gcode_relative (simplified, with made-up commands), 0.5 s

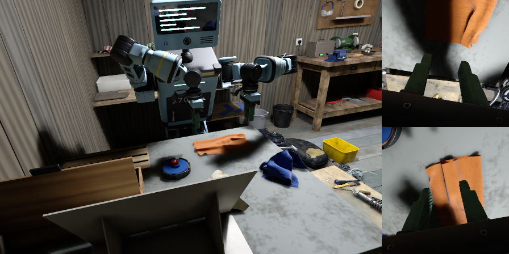R 448 -35 146, 1 -1 -100, -100 -2 -1, 39. L 449 219 143, -1 0 -100, -100 -2 1, 38. Base. Camera 1360 -221 558, -90 16 -42, 20 98 -7

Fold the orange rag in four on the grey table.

T1 G91 G1 X11.1 Y5.6 Z-38.9 A0.0 B0.0 C0.0 S30.1
T2 G91 G1 X9.5 Y-1.6 Z-38.9 A0.0 B0.0 C0.0 S33.1
